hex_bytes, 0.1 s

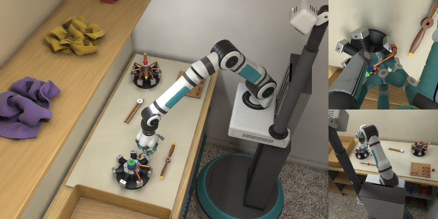R -93 1352 950, -13 99 -5, 47 2 -88, 6, tips 0 -10 146, 110 -36 130, 6 10 147, -6 10 147, 20 7 93. Base. Camera 1487, 0 74 67, 100 0 0

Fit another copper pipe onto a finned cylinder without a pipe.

7CB82980680A8057CAFFF800800800800800800800800800800800800800800800800800800
